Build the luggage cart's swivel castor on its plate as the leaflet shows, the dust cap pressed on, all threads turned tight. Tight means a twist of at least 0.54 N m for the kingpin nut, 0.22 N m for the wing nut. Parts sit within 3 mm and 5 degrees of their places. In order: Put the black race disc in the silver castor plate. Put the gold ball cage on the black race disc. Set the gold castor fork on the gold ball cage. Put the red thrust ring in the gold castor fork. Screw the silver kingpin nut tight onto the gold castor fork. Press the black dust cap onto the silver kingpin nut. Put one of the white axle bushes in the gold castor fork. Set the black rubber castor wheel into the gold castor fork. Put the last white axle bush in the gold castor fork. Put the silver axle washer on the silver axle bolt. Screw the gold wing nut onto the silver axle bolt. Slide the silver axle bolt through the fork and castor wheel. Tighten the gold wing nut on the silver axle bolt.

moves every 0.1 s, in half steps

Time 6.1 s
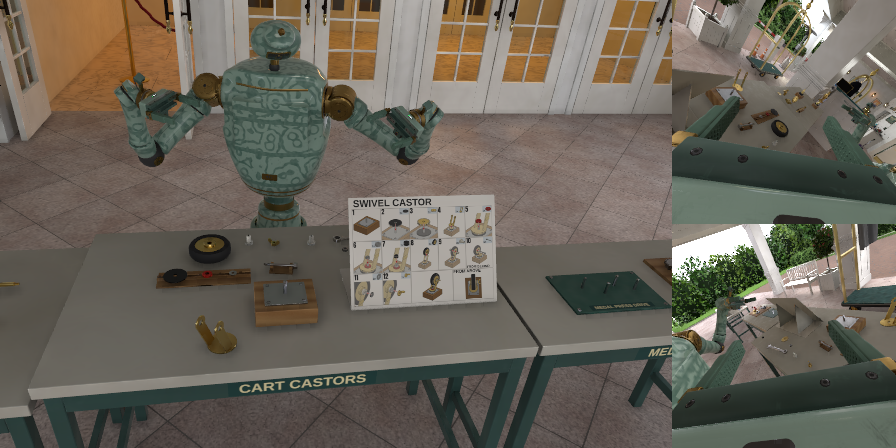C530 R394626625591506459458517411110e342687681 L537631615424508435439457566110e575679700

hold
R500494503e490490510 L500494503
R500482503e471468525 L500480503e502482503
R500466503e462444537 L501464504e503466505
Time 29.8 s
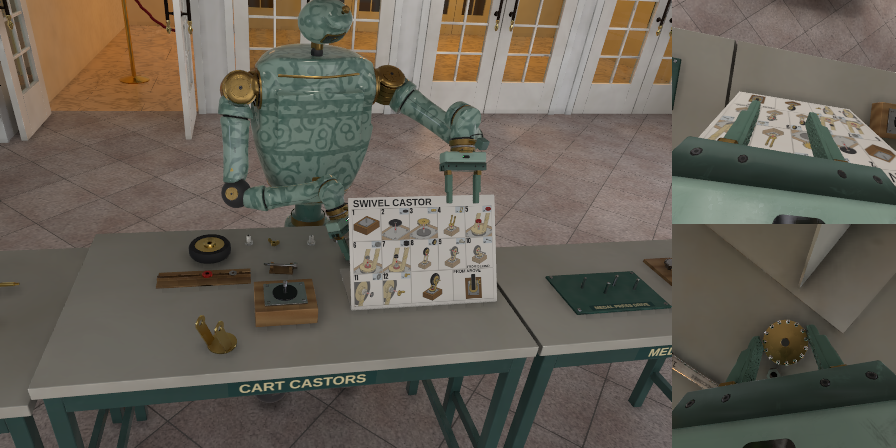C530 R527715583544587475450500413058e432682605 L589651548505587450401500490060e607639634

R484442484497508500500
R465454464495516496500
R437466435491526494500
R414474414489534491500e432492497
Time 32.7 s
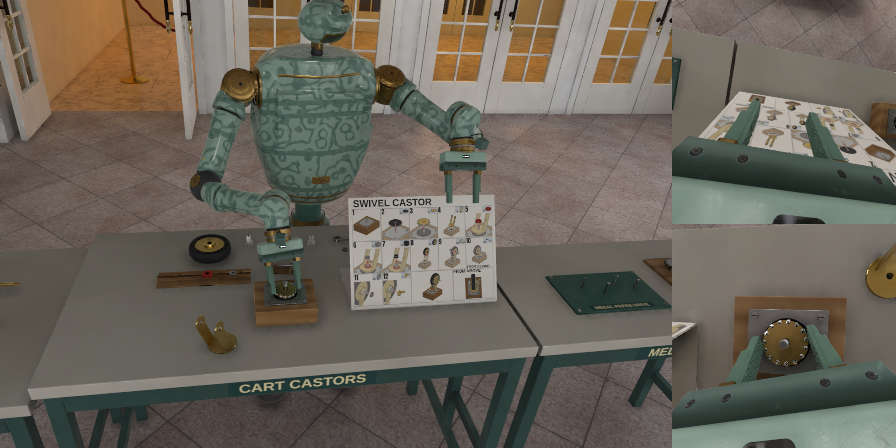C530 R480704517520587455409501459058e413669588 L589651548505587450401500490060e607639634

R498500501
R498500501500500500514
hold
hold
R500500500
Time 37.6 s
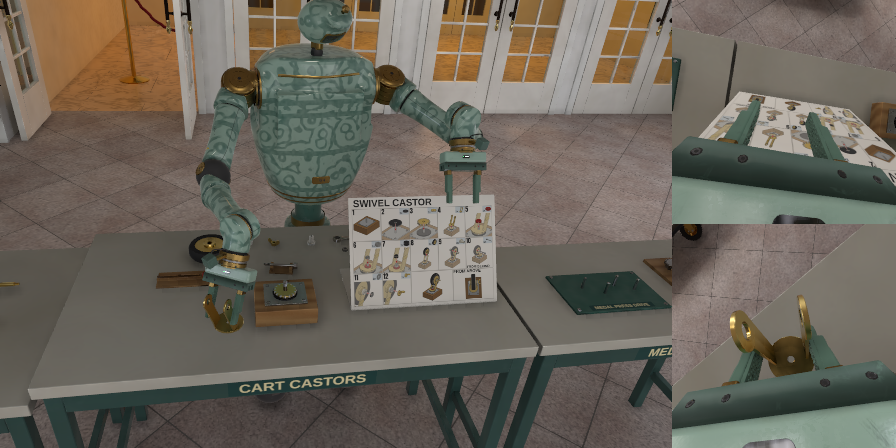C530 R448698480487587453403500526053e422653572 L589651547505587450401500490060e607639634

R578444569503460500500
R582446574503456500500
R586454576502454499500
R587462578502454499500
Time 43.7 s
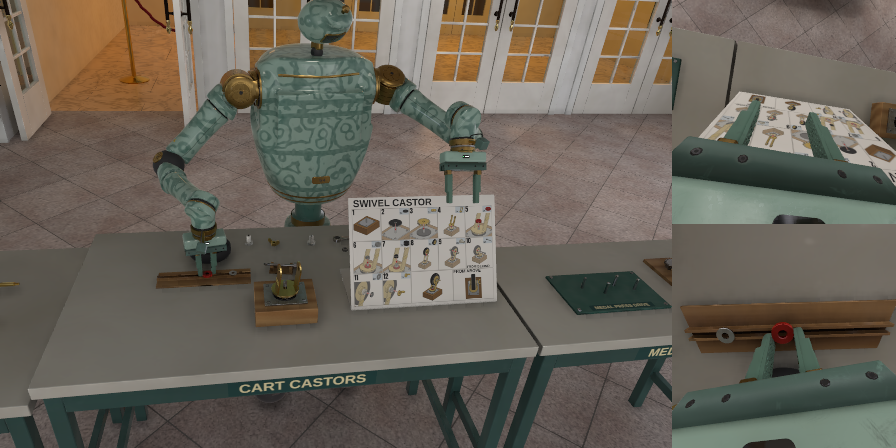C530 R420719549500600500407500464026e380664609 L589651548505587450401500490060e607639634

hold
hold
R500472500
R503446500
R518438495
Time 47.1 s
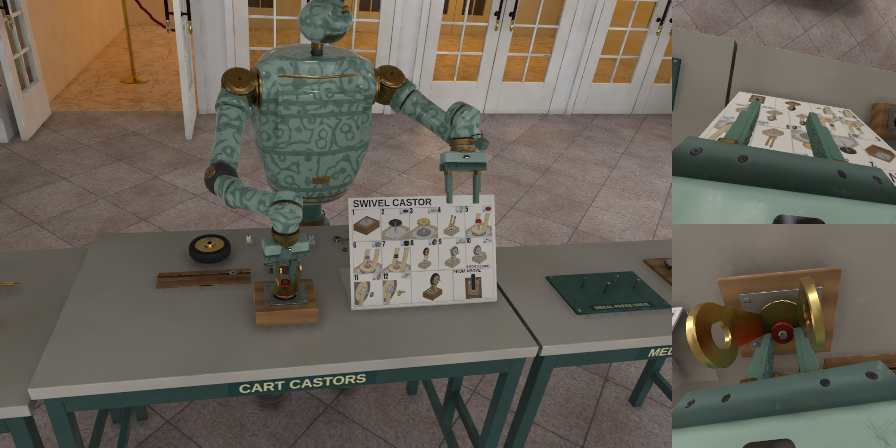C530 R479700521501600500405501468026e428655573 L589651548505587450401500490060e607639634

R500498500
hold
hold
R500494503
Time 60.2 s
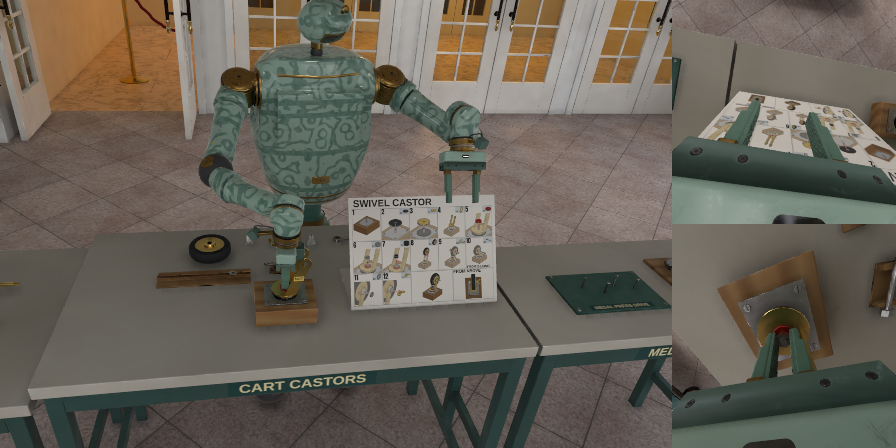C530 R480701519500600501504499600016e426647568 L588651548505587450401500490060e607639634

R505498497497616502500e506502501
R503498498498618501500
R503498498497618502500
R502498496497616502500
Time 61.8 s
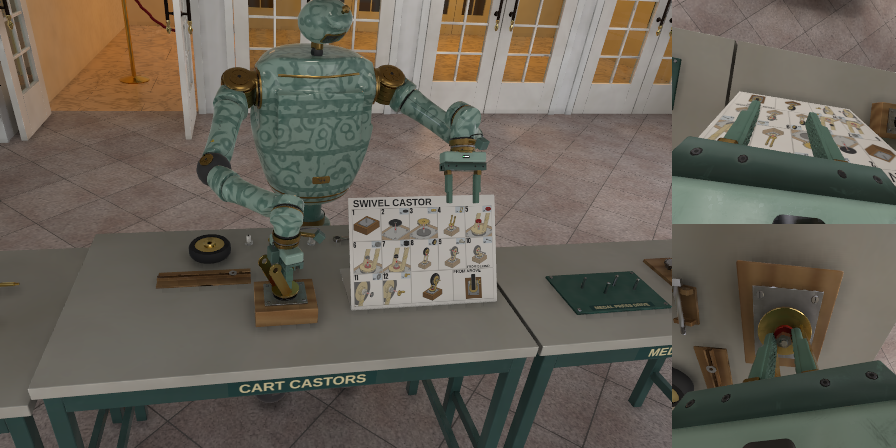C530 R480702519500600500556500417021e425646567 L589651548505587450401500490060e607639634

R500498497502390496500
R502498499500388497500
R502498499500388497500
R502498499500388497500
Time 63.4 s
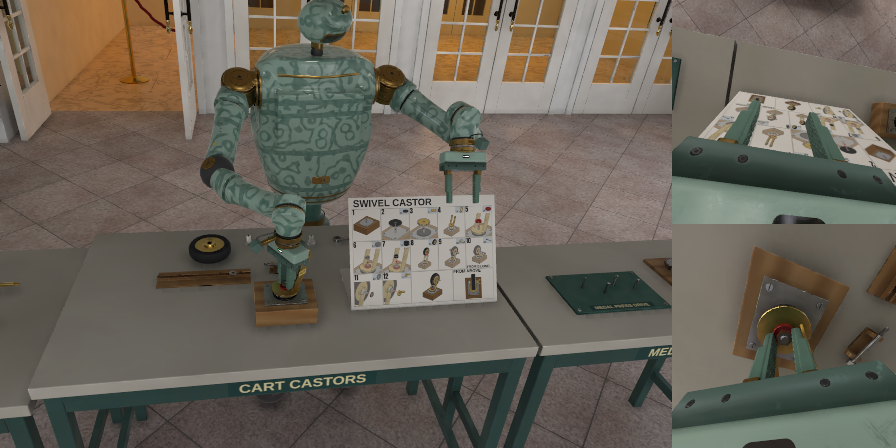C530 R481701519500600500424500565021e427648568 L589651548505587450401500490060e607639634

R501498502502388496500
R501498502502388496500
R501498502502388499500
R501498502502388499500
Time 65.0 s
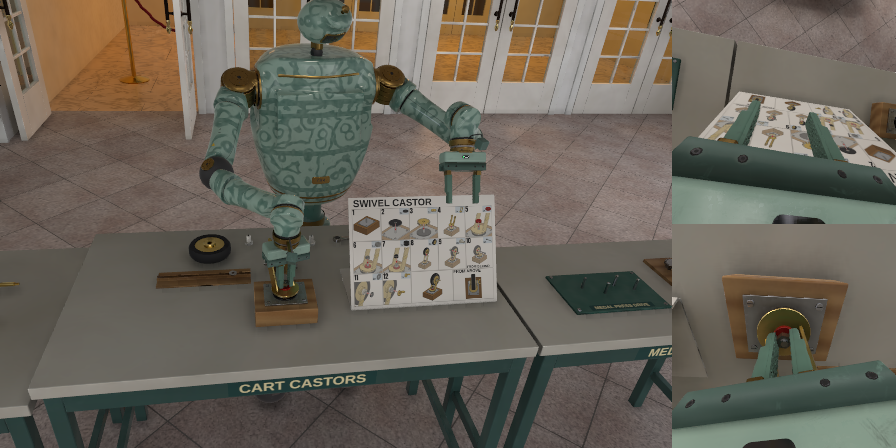C530 R480702519500600500406500465016e426649569 L588651547505587450401500490060e607639634

R505498504498616501500
R507498503500616503500
R507498503500618503500
R507498503498618501500
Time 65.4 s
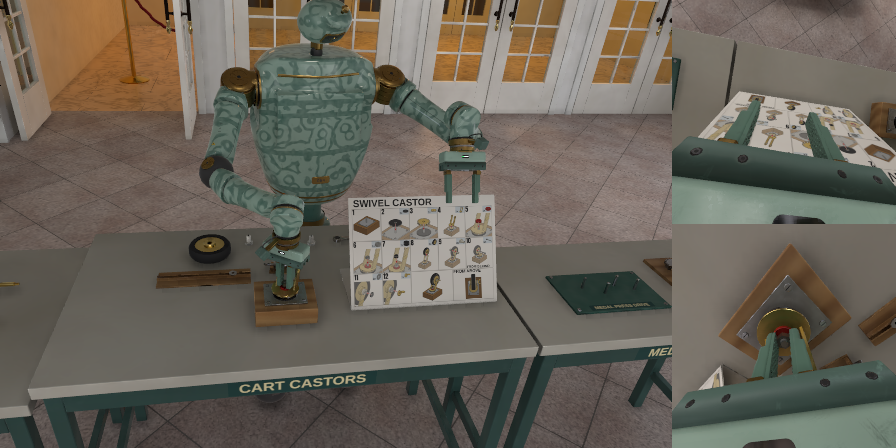C530 R480702519500600500413500549016e426648568 L588651548505587450401500490060e607639634

R508498501498618501500
R508498501500616503500
R507498500497616502500
R507498500497618502500
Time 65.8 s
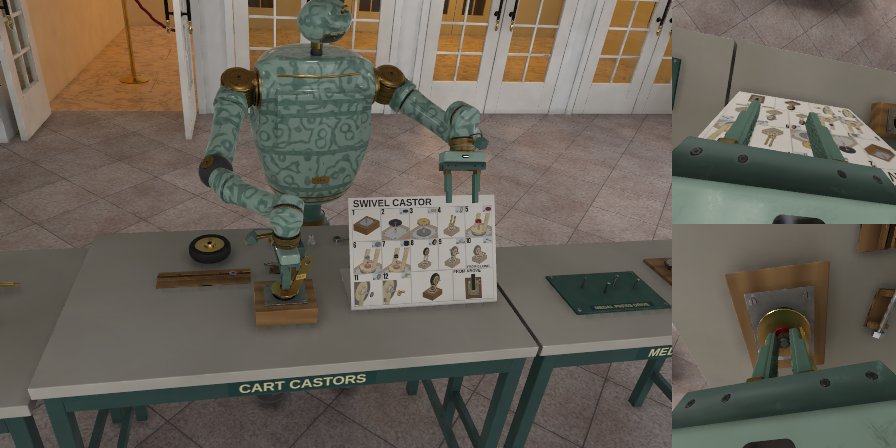C530 R480702519500600500481500598016e426648568 L588651548505587450401500490060e607639634

R508498497498618501500
R508498497498618501500
R505498497498618501500e506502501
R505498497497616502500
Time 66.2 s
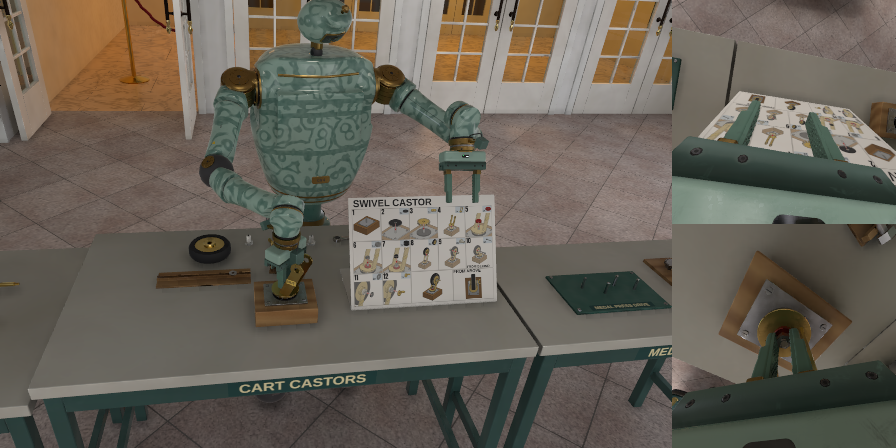C530 R480702519500600501555499584016e426648568 L588651548505587450401500490060e607639634

R505498497497616502500
R504498495496618501500
R502498496496618501500
R502498496497618502500
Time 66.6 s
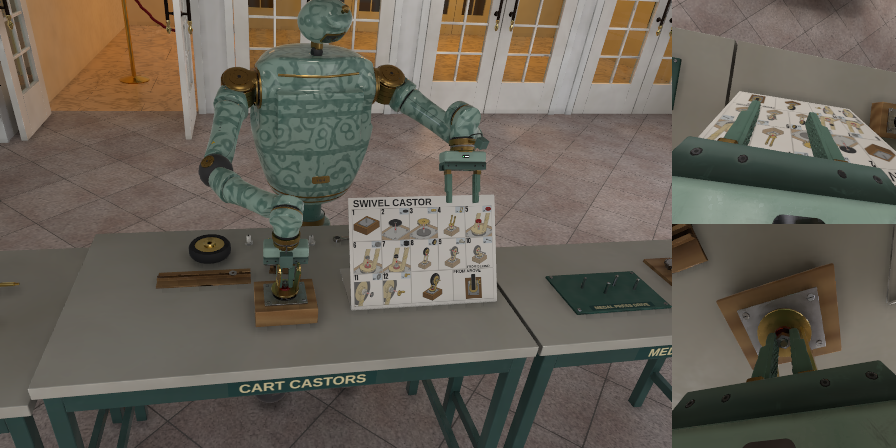C530 R480702519501600501600499502016e426647568 L589651548505587450401500490060e607639634

R500498497497618502500
R500498497495618503500
R500498497496618505500
R500498500498618504500
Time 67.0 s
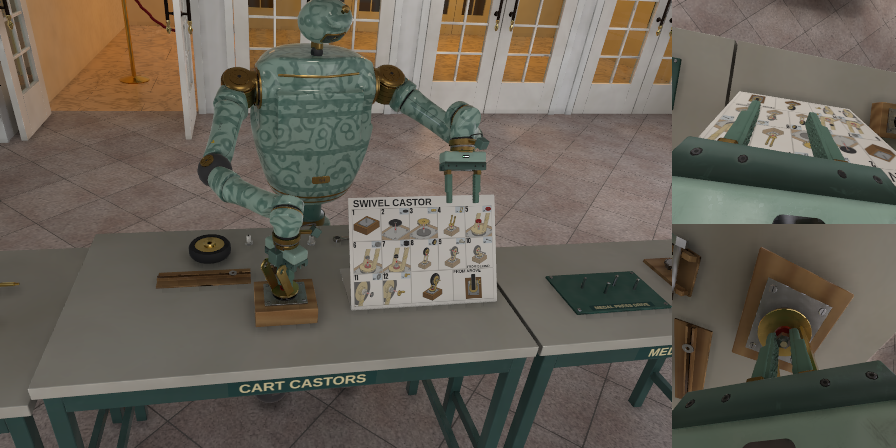C530 R480702519500600501565500424016e425647568 L589651548505587450401500490060e607639634

R500498500497608502510
R500498500498562501506
R500498500500506500500
R500498500500450500500
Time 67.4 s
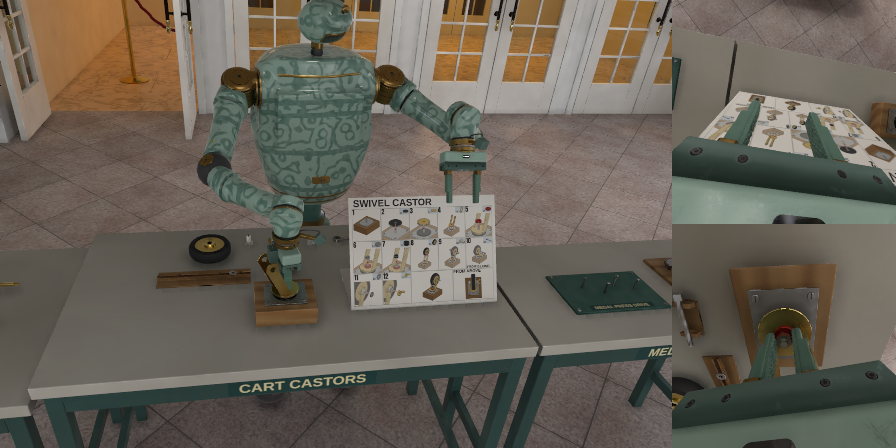C530 R480702519501600501536500407021e425646567 L589651548505587450401500490060e607639634

R499498498502408499500
R499498498502392499500
R500498497500388497500
R500498497500388497500
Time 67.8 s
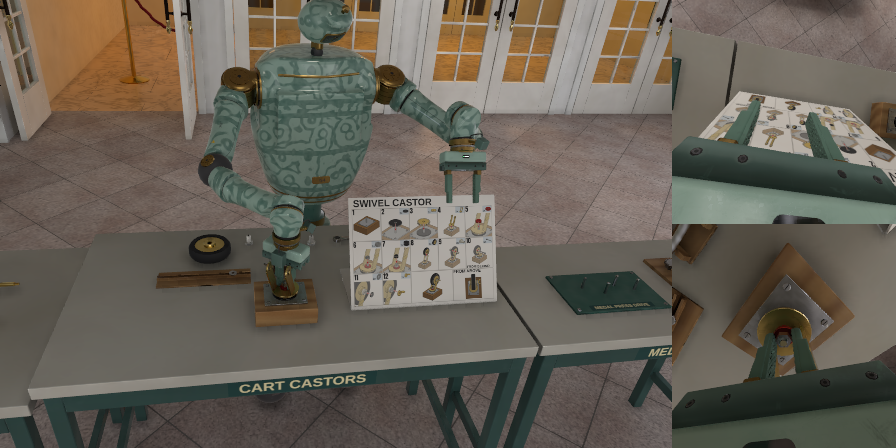C530 R480702519500600501594500467021e426647568 L589651548505587450401500490060e607639634

R502498499500388497500
R502498499500388497500
R503498498500388497500
R504498499500388497500
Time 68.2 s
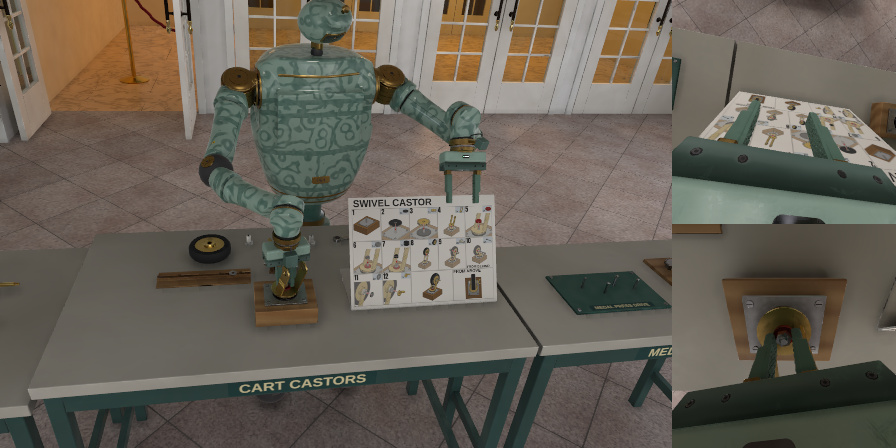C530 R480702519500600500587500549021e426647568 L588651548505587450401500490060e607639634

R504500499502388499500
R503500500502388499500
R503500500502388496500
R504500502502388496500
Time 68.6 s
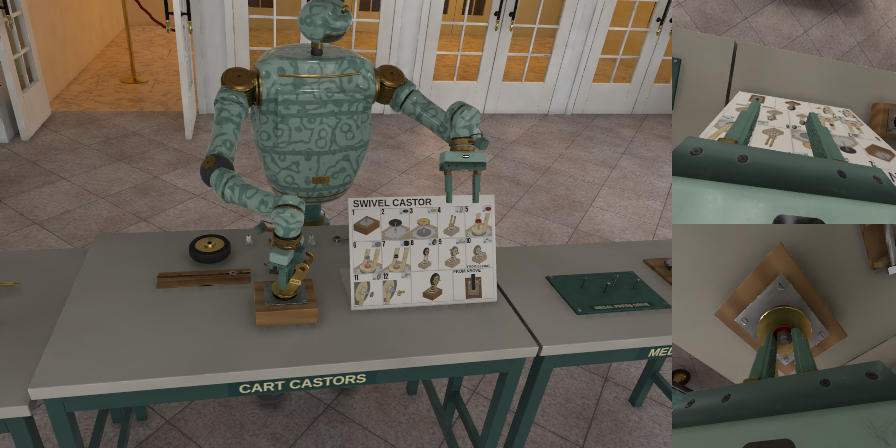C530 R480702519500600500530500595021e427648568 L589651548505587450401500490060e607639634

R504500502502388496500
R503500500500388497500
R503498500502388499500
R501498502502388499500
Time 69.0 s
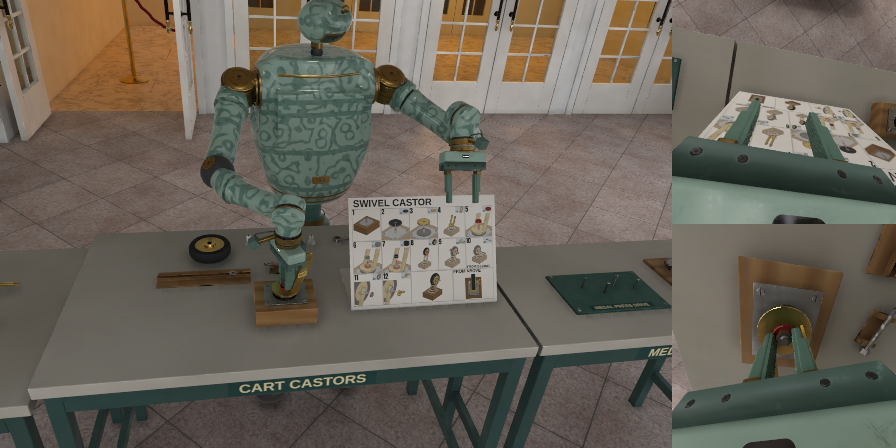C530 R481702519499600500439499580021e427648568 L588651548505587450401500490060e607639634

R501498502502388496500
R501498502502388496500
R501498502502388496500
R501498502500388497500
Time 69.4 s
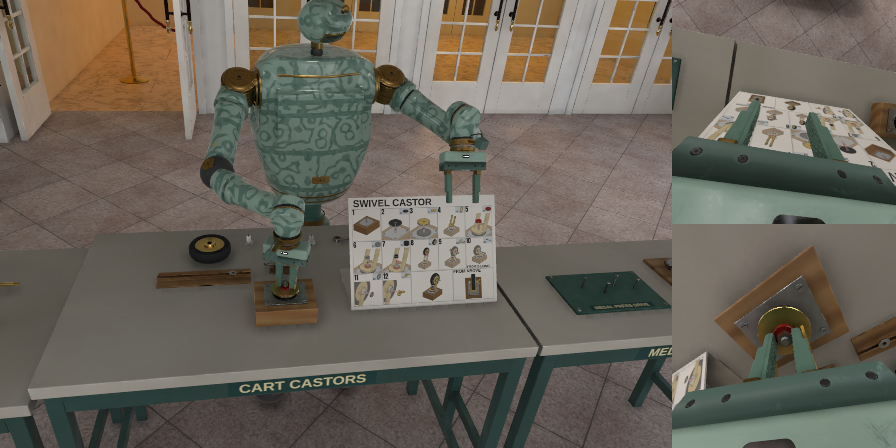C530 R480702519500600501400500507021e426649569 L588651548505587450401500490060e607639634

R501498502500388497500
R501498502503388498500
R501498502503396498500
R503498500500436497500
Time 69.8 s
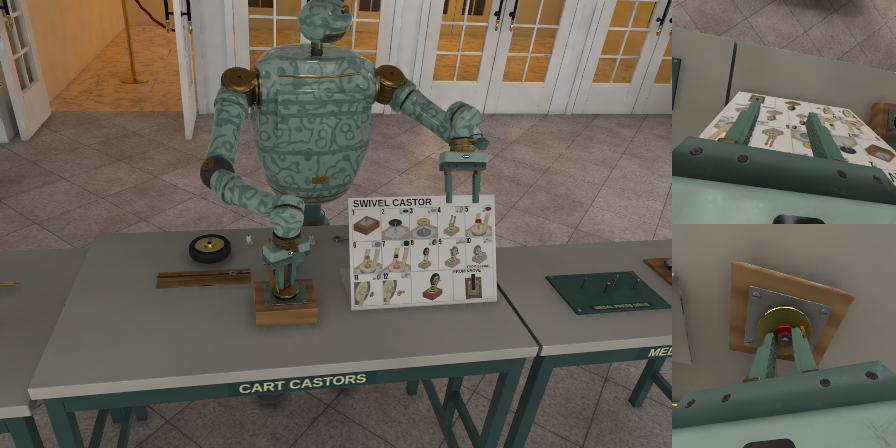C530 R480702519500600501424500435021e426649569 L588651548505587450401500490060e607639634

R503498500499478498500
R501498502500496500500
hold
R501498502500500500490
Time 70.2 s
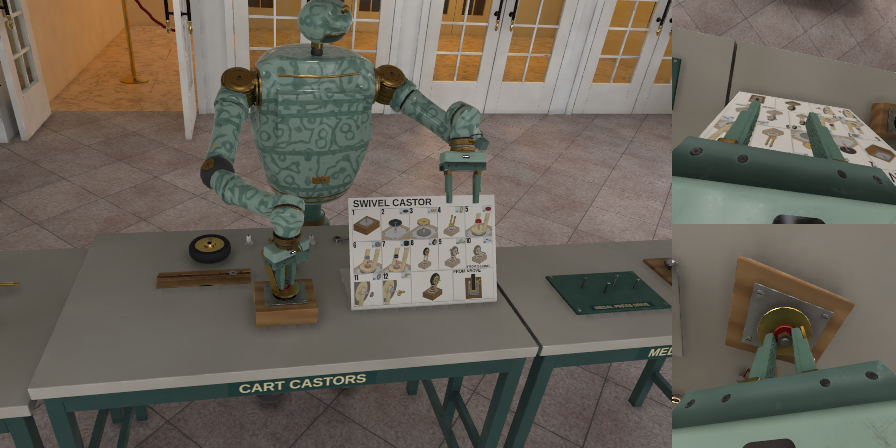C530 R480702519500600500428500431021e426649569 L589651548505587450401500490060e607639634

R501498502500494500490
R505498504500498497491
R505498504500540500491
R503498505500588500492
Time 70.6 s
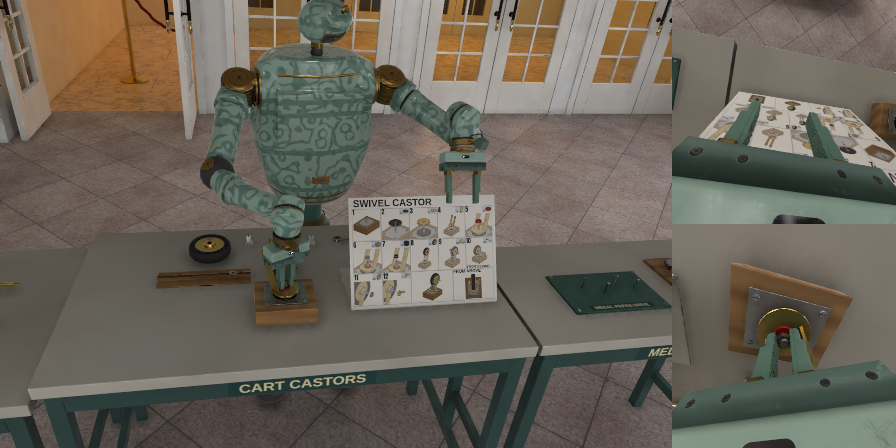C530 R480702519500600500416500446016e427649569 L588651547505587450401500490060e607639634

R505498504498612501492
R505498504498616501492
R507498503498618501500
R507498503500618503500
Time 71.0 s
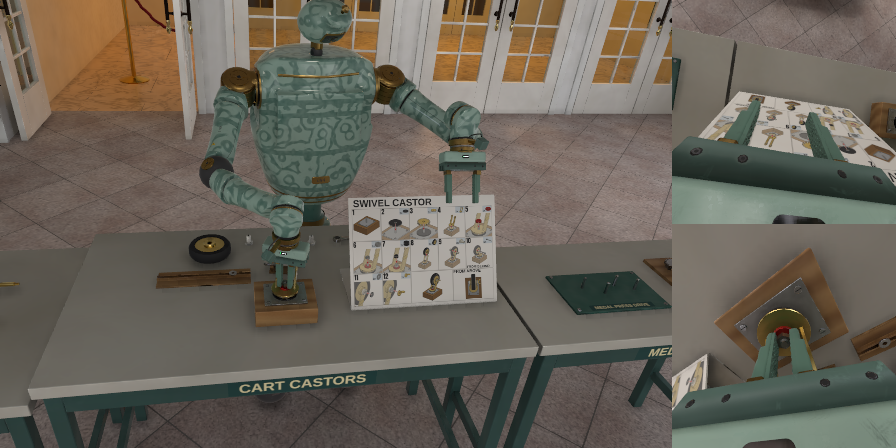C530 R480702519500600501404500529016e426649569 L588651548505587450401500490060e607639634

R507498503498616504500
R508498501497616502500
R508498501498618501500
R507498500498618501500
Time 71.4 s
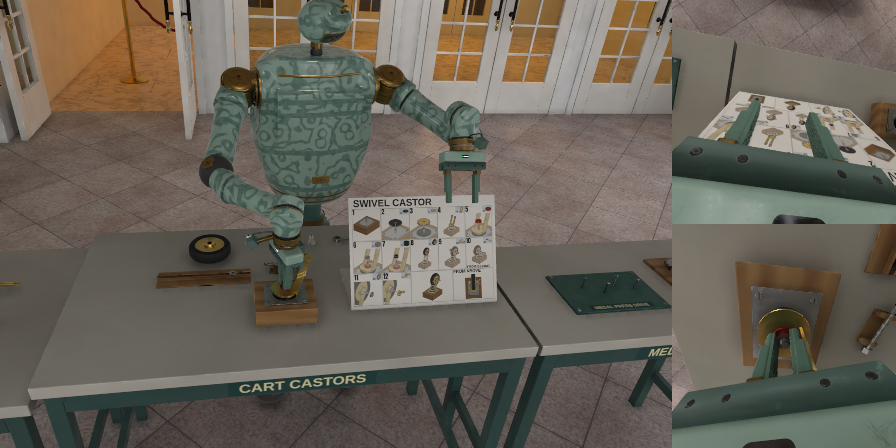C530 R480702519500600500461500592016e426648568 L588651548505587450401500490060e607639634

R507498500498616501500
R508498497498616501500
R508498497498618501500
R505498497497618502500
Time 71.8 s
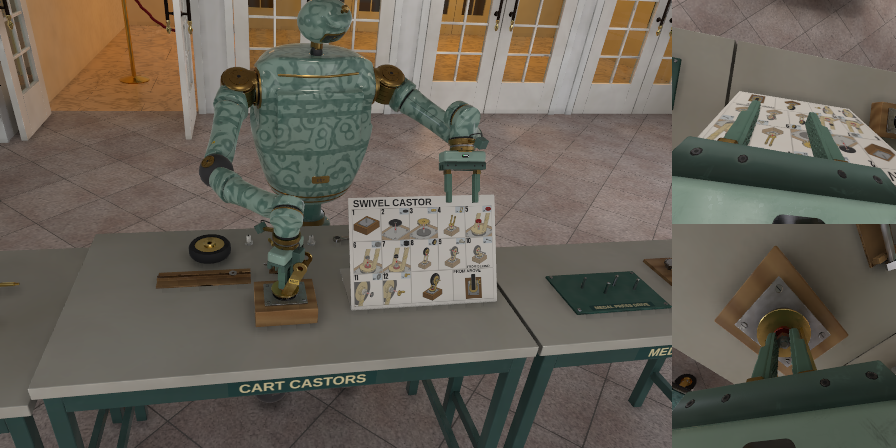C530 R480702519500600501545499589016e426647568 L588651548505587450401500490060e607639634

R505498497497616502500
R505498497496618501500e501504502
R504498495497618502500
R502498496497618502500
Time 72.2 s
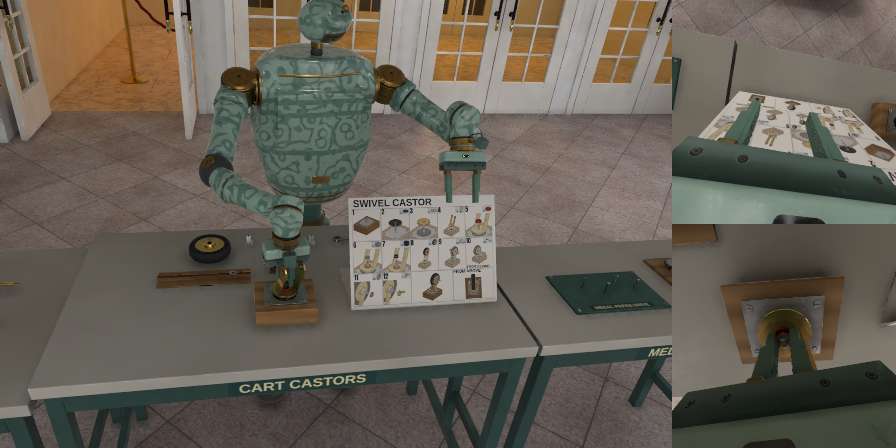C530 R480702519500600501597500523016e426648568 L588651548505587450401500490060e607639634

R502498496497618502500
R500498497497616502500
R500498497497618502500
R500498497498618504500
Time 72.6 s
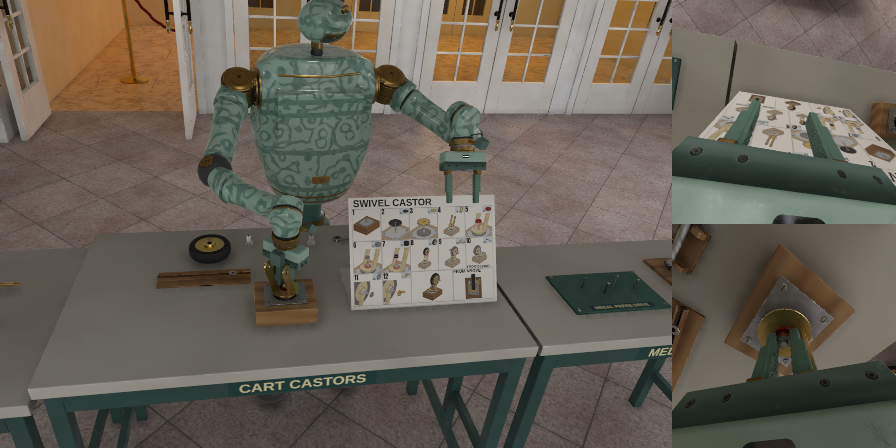C530 R480702519501600501580500440016e425647568 L589651548505587450401500490060e607639634

R500498500498616504500
R500498500498608504510
R500498500500562503506
R500498500498506501500
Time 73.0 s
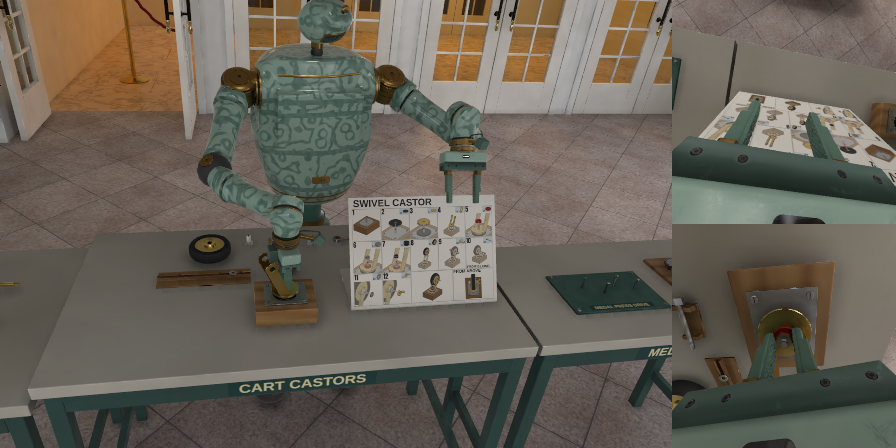C530 R480702519500600501533501406021e425647567 L589651548505587450401500490060e607639634

R500498500500448500500
R499498498502408499500
R499498498502392499500
R500500497500388497500
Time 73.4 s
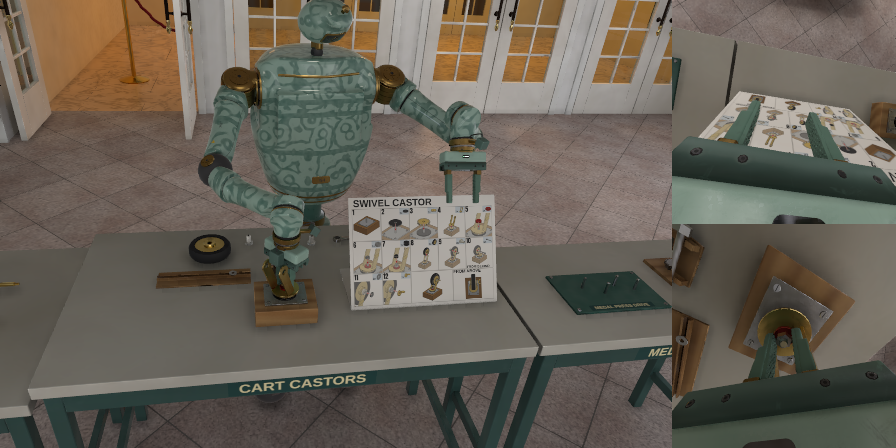C530 R480702519500600501585500447021e425647568 L589651548505587450401500490060e607639634

R500500497500386497500
R502500499502388499500
R502500499502388499500
R503500498503388498500
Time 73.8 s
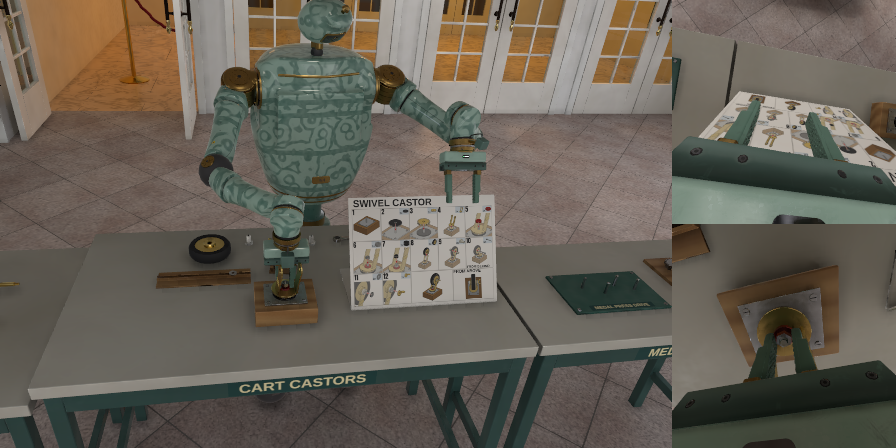C530 R480702519500600500595500530021e426647568 L589651548505587450401500490060e607639634

R504500499503388498500
R504500499500388497500
R504500499500388497500
R504500502502388496500
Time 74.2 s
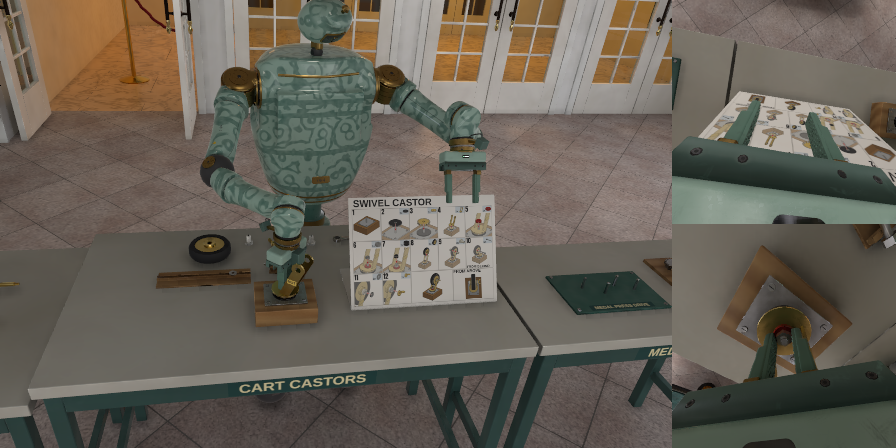C530 R480702519500600500540500591021e427648568 L588651548505587450401500490060e607639634

R504500502502388496500
R504500502500388497500
R503500500502388499500
R503500500503388498500
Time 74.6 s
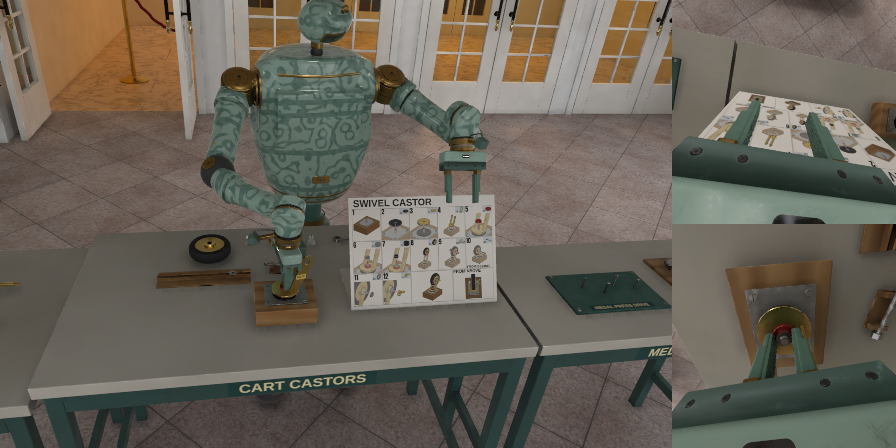C530 R481702519500600501458499591021e427648568 L588651548505587450401500490060e607639634

R501500502502388496500
R501500502502388496500
R501500502500388497500
R501498502500388497500
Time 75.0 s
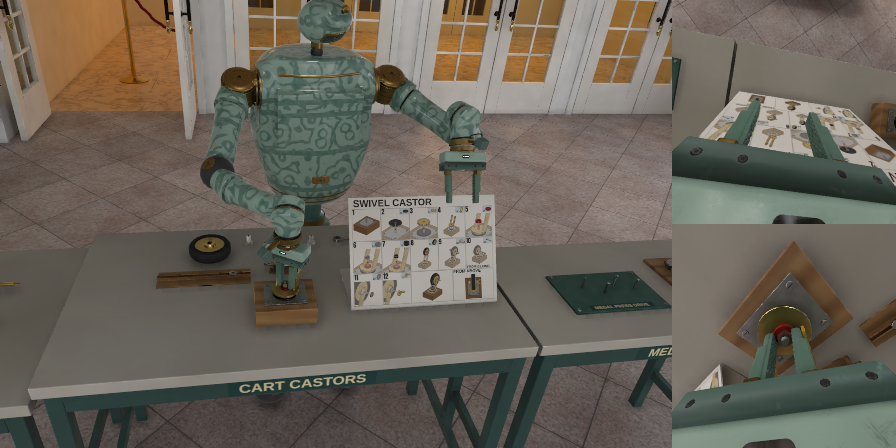C530 R480702519500600500404500528021e427649569 L588651548505587450401500490060e607639634

R501498502502388499500
R501498502503388498500
R501498502502388496500
R501498502502396496500
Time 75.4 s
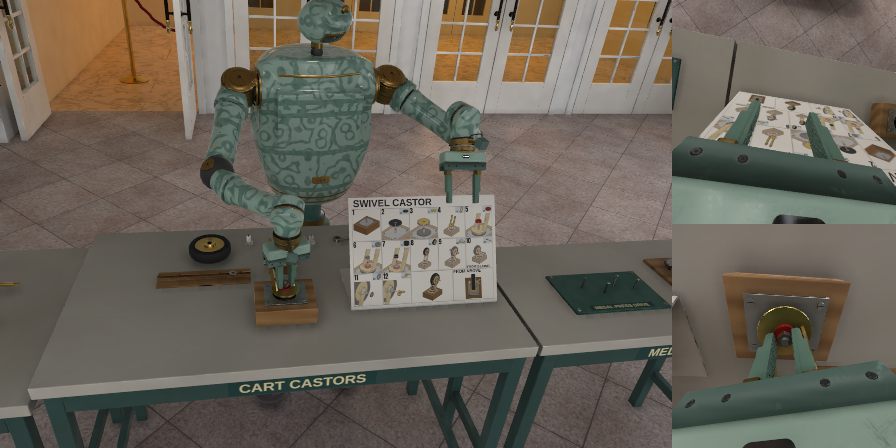C530 R480702520500600500416500446021e426649569 L588651548505587450401500490060e607639634

R501498502502436499500
R503500500500478500500
hold
hold
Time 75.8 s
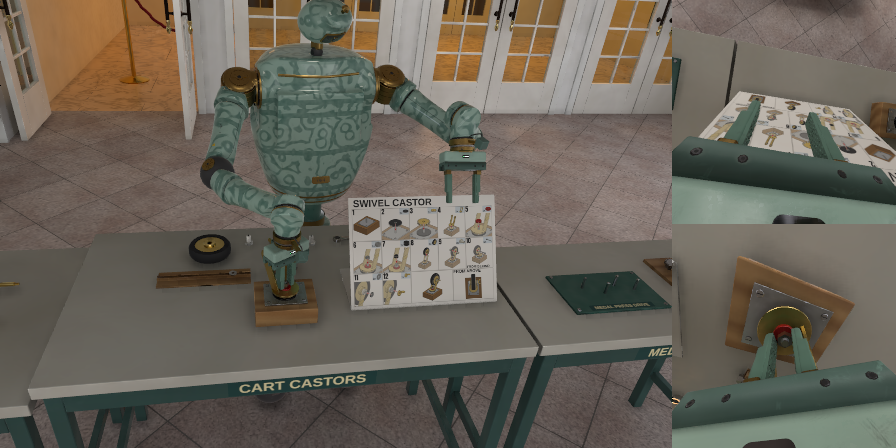C530 R480702519500600500427500431021e426649569 L588651548505587450401500490060e607639634

R501498502502494499490
R501498502502496499490
R505500504500540500491
R505500504498590501492
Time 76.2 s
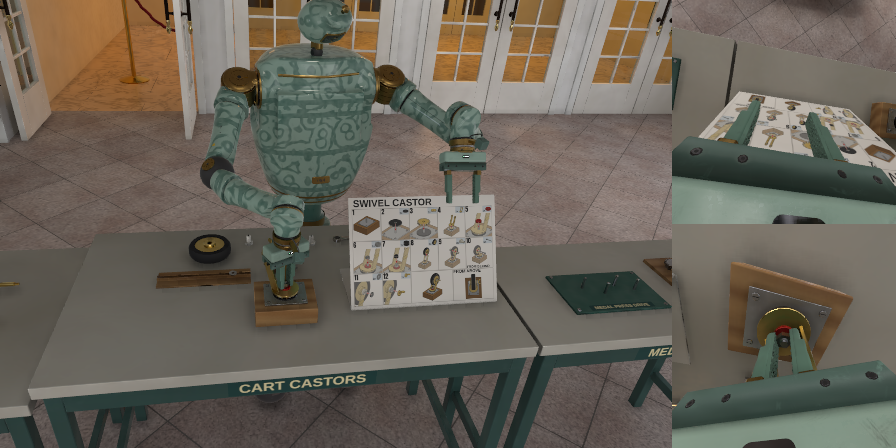C530 R480702519500600500416500446016e426649569 L588651548505587450401500490060e607639634

R505500504498612501492
R507500503498616501492
R507500503498618501500
R507500503497618502500
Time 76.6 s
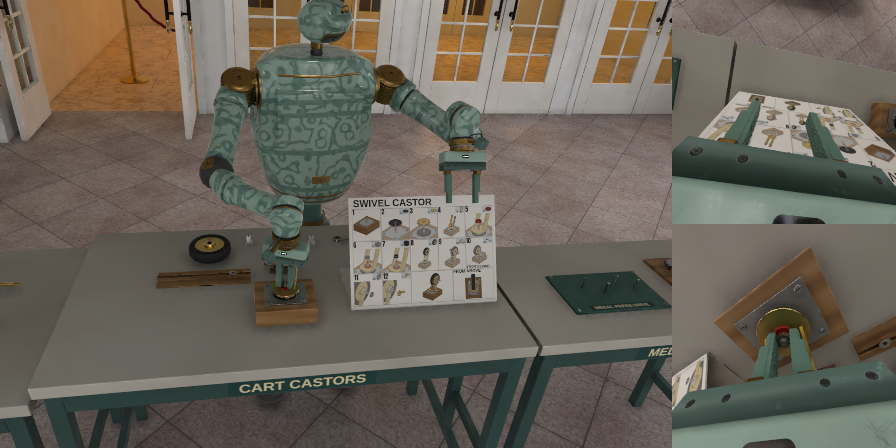C530 R480702519501600500404500529016e426649569 L588651548505587450401500490060e607639634

R507500500498618504500
R507500500500618503500
R507500500498616501500
R506500498498616501500
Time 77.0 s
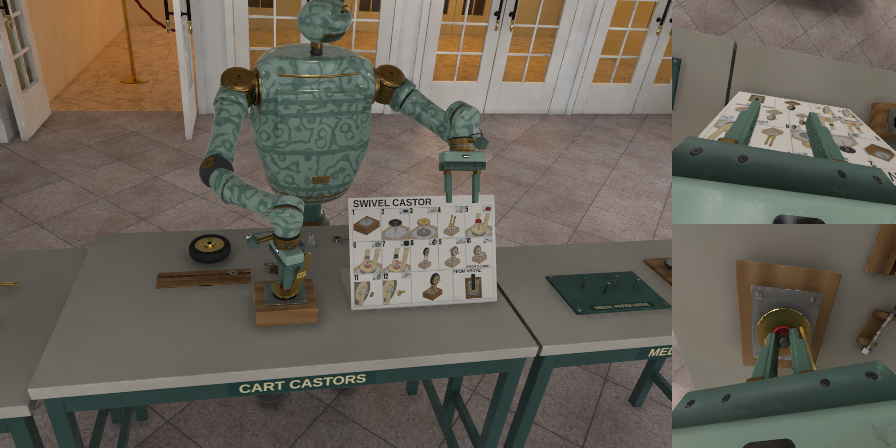C530 R480702519500600500460500592016e426648568 L588651548505587450401500490060e607639634

R506500498498618501500
R506500498500618503500
R505500497500618503500
R505500497498618504500
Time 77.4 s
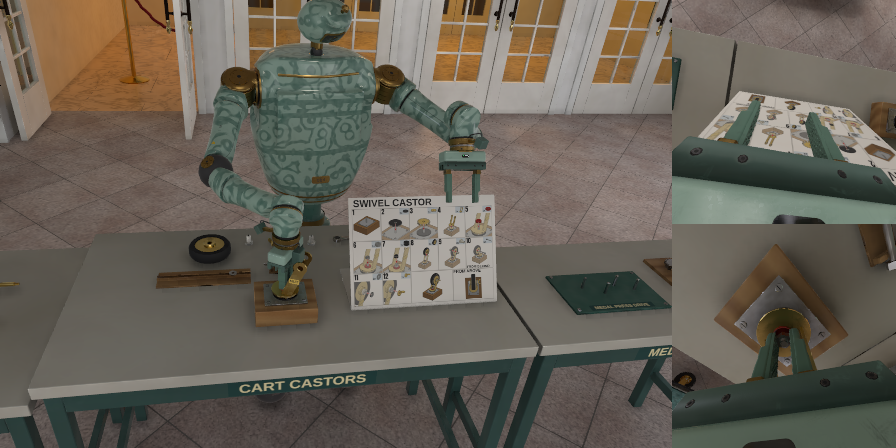C530 R480702519501600500545499589016e426648568 L588651548505587450401500490060e607639634

R503500498498618504500
R503500498500618503500
R502500496500618503500
R502500496498618504500
